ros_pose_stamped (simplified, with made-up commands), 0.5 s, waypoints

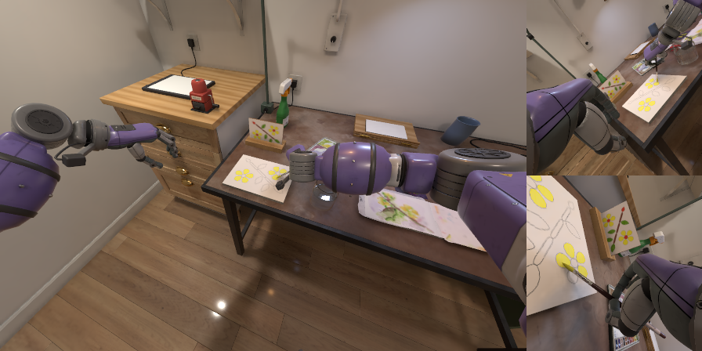R 600 -291 62, 18 -51 -84, 98 5 19, 0, tips 18 37 106, 19 54 108, 6 45 63, -10 43 56. L 619 131 190, 13 -25 -96, -45 85 -28, 32, tips 15 -23 124, 21 -70 126, 4 -70 125, -13 -71 122. Base. Camera 176 -23 522, 66 -19 -72, -28 -96 0
right_pose: {position: {x: 0.5997, y: -0.2905, z: 0.0624}, orientation: {x: 0.680, y: 0.676, z: -0.121, w: 0.258}}
right_gripper: {position: 0.0000}
right_thumb: {thumb_x: 0.0181, thumb_y: 0.0371, thumb_z: 0.1062}
right_index: {index_x: 0.0191, index_y: 0.0539, index_z: 0.1076}
right_middle: {middle_x: 0.0064, middle_y: 0.0445, middle_z: 0.0630}
right_ring: {ring_x: -0.0100, ring_y: 0.0427, ring_z: 0.0558}
left_pose: {position: {x: 0.6187, y: 0.1313, z: 0.1897}, orientation: {x: -0.240, y: 0.960, z: -0.139, w: 0.034}}
left_gripper: {position: 0.0318}
left_thumb: {thumb_x: 0.0149, thumb_y: -0.0234, thumb_z: 0.1244}
left_index: {index_x: 0.0213, index_y: -0.0703, index_z: 0.1257}
left_middle: {middle_x: 0.0040, middle_y: -0.0701, middle_z: 0.1252}
left_ring: {ring_x: -0.0126, ring_y: -0.0708, ring_z: 0.1216}
base: {forward: 0.0000, left: 0.0000, turn_left: 0.000}

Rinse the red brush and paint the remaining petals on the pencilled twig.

right_pose: {position: {x: 0.6067, y: -0.2979, z: 0.0717}, orientation: {x: 0.681, y: 0.676, z: -0.118, w: 0.255}}
right_thumb: {thumb_x: 0.0189, thumb_y: 0.0481, thumb_z: 0.1011}
right_index: {index_x: 0.0219, index_y: 0.0407, index_z: 0.0972}
right_middle: {middle_x: 0.0064, middle_y: 0.0446, middle_z: 0.0630}
right_ring: {ring_x: -0.0100, ring_y: 0.0428, ring_z: 0.0557}
left_pose: {position: {x: 0.6192, y: 0.1313, z: 0.1896}, orientation: {x: -0.240, y: 0.960, z: -0.139, w: 0.034}}
left_thumb: {thumb_x: 0.0150, thumb_y: -0.0237, thumb_z: 0.1244}
left_middle: {middle_x: 0.0040, middle_y: -0.0702, middle_z: 0.1252}
left_ring: {ring_x: -0.0127, ring_y: -0.0707, ring_z: 0.1215}
base: {forward: -0.0001, left: -0.0002, turn_left: -0.001}
